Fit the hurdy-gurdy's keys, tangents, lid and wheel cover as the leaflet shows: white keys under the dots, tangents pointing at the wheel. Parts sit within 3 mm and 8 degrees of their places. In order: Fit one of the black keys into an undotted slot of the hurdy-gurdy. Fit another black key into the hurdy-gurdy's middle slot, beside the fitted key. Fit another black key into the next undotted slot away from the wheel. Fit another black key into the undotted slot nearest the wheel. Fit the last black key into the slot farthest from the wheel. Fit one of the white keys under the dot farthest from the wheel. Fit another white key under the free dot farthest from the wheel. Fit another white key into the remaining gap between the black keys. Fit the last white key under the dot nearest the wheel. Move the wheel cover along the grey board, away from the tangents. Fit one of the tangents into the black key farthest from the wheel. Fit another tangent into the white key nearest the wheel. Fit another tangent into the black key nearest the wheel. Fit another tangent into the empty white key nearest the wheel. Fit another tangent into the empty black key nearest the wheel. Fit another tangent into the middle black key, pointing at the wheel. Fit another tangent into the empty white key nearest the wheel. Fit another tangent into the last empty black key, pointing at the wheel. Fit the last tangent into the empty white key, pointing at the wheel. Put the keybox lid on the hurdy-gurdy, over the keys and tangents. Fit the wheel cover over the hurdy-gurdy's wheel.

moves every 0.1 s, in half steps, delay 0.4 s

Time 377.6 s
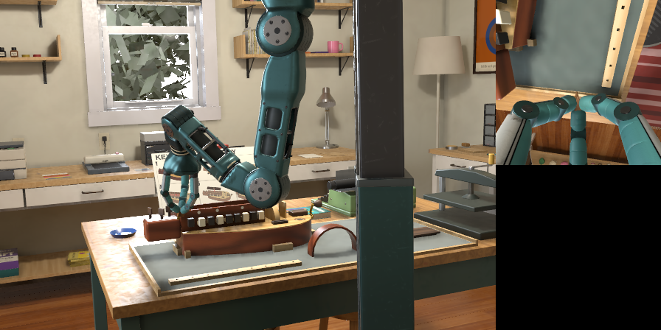C508 R454580615492599506491506401004t500489651i509505651m492505651e510562565

R510492616493504485500
R507488599497502493500i490492493m510493494
R505490577i490492493m510493494
R501502547504500501500i490492493m510493494
R497510525i490492493m510493494
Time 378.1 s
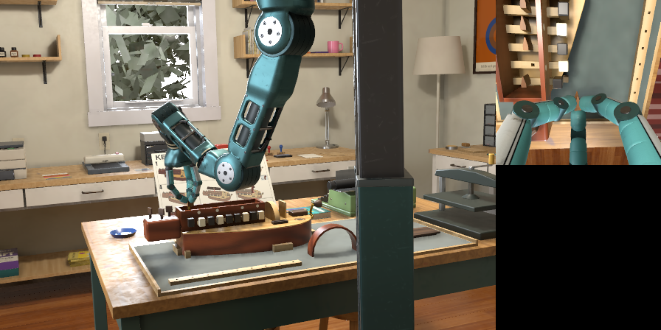C508 R456580642513599499487500401004t500489651i509505651m492505651e494553584

R494512513505500503500i490492493m510493494
R492508509502500504500i490492493m510493494
R493494507504500505500i490492493m510493494
R493480507i490492493m510493494
Ri490492493m510493493
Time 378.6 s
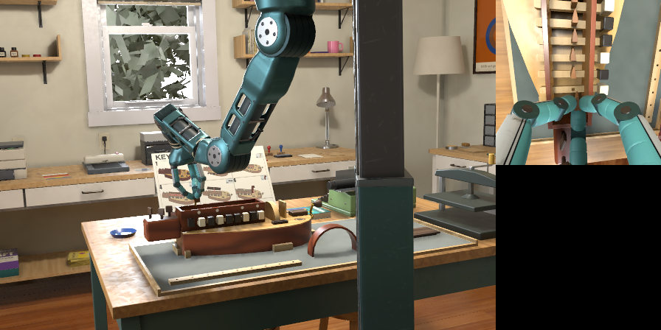C508 R458583663521597492485496401004t500489651i509505651m492505651e489546596

R491472506i490492493m509493493
R491474506510498507500i490492493m509493493
R489484509511496505500i490492493m509493494
R486494513512494504500i490492493m509493494
R486490513i490492493m509493494
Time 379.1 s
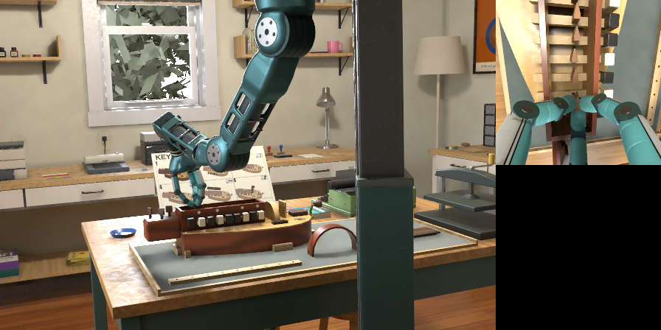C508 R458588663523597489485492401004t500489651i509505651m492505651e489545597

R489476512512498508500i490492493m509493494
Ri490492493m509493494
Ri490492493m509493494
Ri490492493m509493494
Rt500509495i490492493m509493494
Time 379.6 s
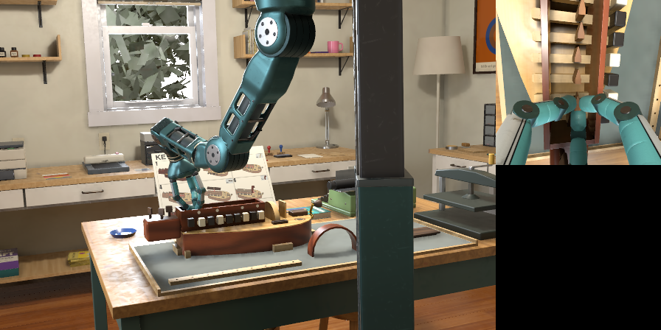C508 R457592663527596490488492401004t500489651i509505651m492505651e488545597

R489466512i490492493m509493494
R488464514i490492493m509493494
R490464515i490492493m509493495
Ri490491493m509493495
R489466512512500511500i490491493m509493494
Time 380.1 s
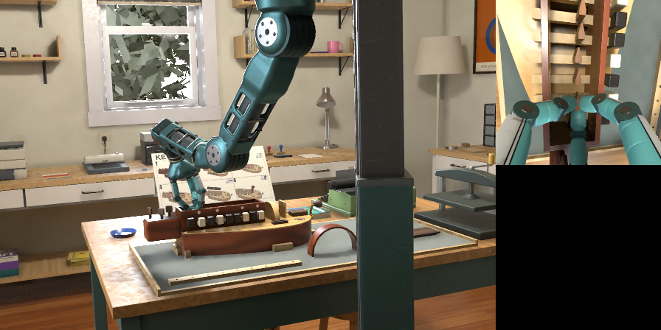C508 R458592663527596490489493401004t500489651i509505651m492505651e488545597

Ri490491493m509492494
Ri490491493m509492494
R488468511i490491493m509492494
R486470510i490491493m509492494
R486472510i490491493m509492494
